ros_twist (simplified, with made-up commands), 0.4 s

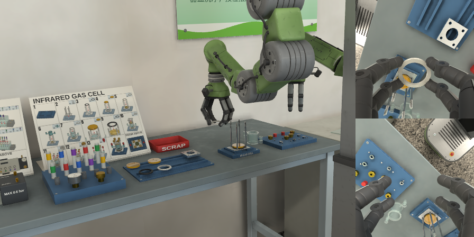R 374 -160 180, 0 0 -100, -71 71 0, 65, tips 18 -41 147, 18 40 147, -18 40 147, -18 -41 146. L 472 131 146, 1 0 -100, 90 43 1, 31, tips 19 23 146, 18 -24 146, -18 -24 146, -18 23 146. Base. Camera -702 881 467, 87 -44 -21, -46 -89 -5

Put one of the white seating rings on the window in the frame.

right_twist: {linear: {x: 0.001, y: -0.001, z: 0.000}, angular: {x: 0.00, y: 0.00, z: 0.00}}
right_gripper: {position: 0.066}
right_thumb: {thumb_x: 0.000, thumb_y: 0.000, thumb_z: 0.000}
right_index: {index_x: 0.000, index_y: 0.000, index_z: 0.000}
right_middle: {middle_x: 0.000, middle_y: 0.000, middle_z: 0.000}
right_ring: {ring_x: 0.000, ring_y: 0.000, ring_z: 0.000}
left_twist: {linear: {x: 0.027, y: -0.198, z: 0.002}, angular: {x: 0.00, y: 0.02, z: 0.67}}
left_gripper: {position: 0.016}
left_thumb: {thumb_x: 0.000, thumb_y: 0.000, thumb_z: 0.000}
left_index: {index_x: 0.000, index_y: 0.000, index_z: 0.000}
left_middle: {middle_x: 0.000, middle_y: 0.000, middle_z: 0.000}
left_ring: {ring_x: 0.000, ring_y: 0.000, ring_z: 0.000}
cmd_vel: {linear: {x: 0.000, y: 0.000}, angular: {z: 0.000}}
